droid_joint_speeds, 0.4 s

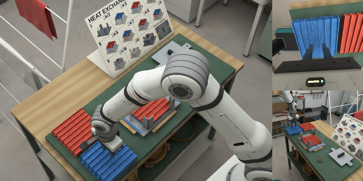R joints -31 37 112 0 31 -63, 486 256 927, 1 0 -100, 100 8 1, 31. Torso joints 576. Base. Camera -12 539 2047, 46 -38 -80, -65 -76 -1

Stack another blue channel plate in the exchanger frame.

[-0.01, 0.11, -0.01, 0.00, -0.10, 0.01, 0.72, 0.000, 0.000, 0.000, 0.000]
